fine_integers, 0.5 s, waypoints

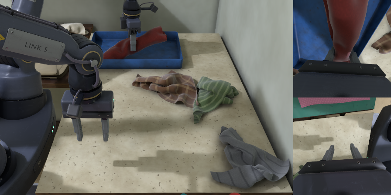R 346 -110 99, 0 0 -100, -100 0 0, 52. L 414 449 69, -3 -1 -100, 23 -97 0, 43. Base. Camera 483 -653 611, -1 81 -59, 100 1 0
34593,-10971,9907,22169,-22209,-20,5239,41388,44873,6879,31179,3639,-483,4318,0,0,0

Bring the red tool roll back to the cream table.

34182,-12730,10708,22252,-22108,-25,5239,41393,43271,11344,30865,4367,-2115,3575,-2,-2,0
